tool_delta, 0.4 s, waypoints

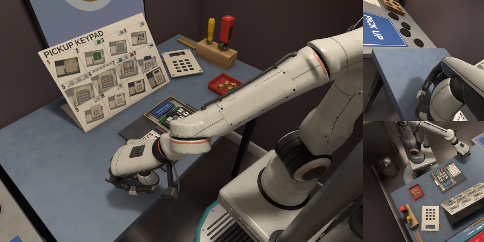R -133 648 344, -8 100 1, -98 -8 17, 3, tips 24 48 155, 26 82 157, 9 63 92, -14 58 83, -31 58 75. Base. Camera 1542, 1 73 69, 100 -1 0

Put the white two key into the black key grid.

R481497486500500510497t501509497i501491496m500500498r500502497l500501497 B500500500
